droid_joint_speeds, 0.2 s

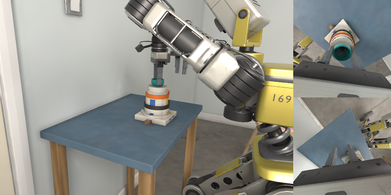R joints 109 70 -78 123 -67 111 -11, 319 -280 183, 0 0 -100, -93 37 0, 32. L joints 125 2 -103 90 -54 81 -66, 358 -67 165, 0 0 -100, 55 -84 0, 54. Torso joints 226. Base. Camera 45 754 333, 39 -88 -27, -91 -41 4

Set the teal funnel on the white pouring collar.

[0.00, 0.00, 0.00, 0.00, 0.00, 0.00, 0.00, 0.71, 0.01, 0.00, 0.01, 0.00, 0.01, 0.01, 0.00, 0.37, 0.000, 0.000, 0.000, 0.00]
